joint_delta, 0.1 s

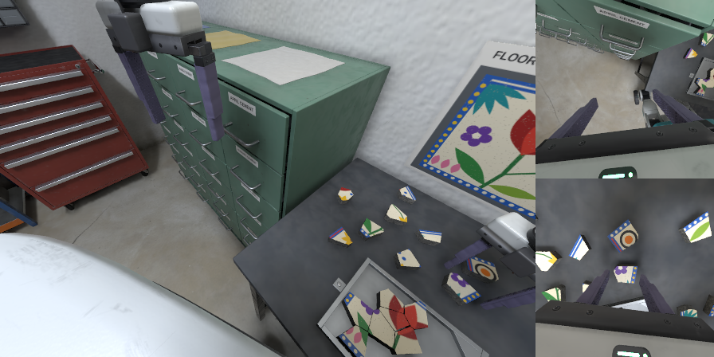R joints 78 62 -84 107 -96 88 93, 436 -304 50, 0 0 -100, -74 -68 0, 70. L joints -16 131 36 107 131 -91 36, 374 303 312, 0 0 -100, 0 -100 0, 128. Torso joints 330. Base. Camera 143 33 500, 63 29 -72, 41 -91 0

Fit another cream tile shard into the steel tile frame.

R497499499500497497500500 B500500500
